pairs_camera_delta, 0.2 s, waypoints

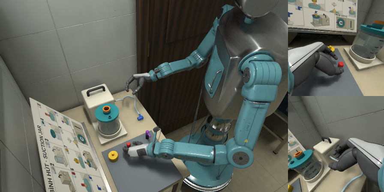R -73 -29 1118, -52 84 -14, -80 -43 42, 30, tips 15 24 124, 21 70 125, 4 70 126. L -70 246 1004, -38 -2 92, 87 -34 35, 21, tips 15 -22 125, 15 -73 126, 6 -43 74. Base. Camera 1687, 1 -71 -70

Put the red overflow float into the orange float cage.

R: position x=+0 y=+0 z=+0 grip=+1 thumb thumb_x=+0 thumb_y=+0 thumb_z=+0 index index_x=+0 index_y=+0 index_z=+0 middle middle_x=+0 middle_y=+0 middle_z=+0 | L: position x=-6 y=+0 z=+14 grip=-8 thumb thumb_x=+0 thumb_y=-5 thumb_z=+0 index index_x=+0 index_y=+5 index_z=+0 middle middle_x=+0 middle_y=+0 middle_z=+0 | base forward=+0 left=+0 turn_left=+0.0
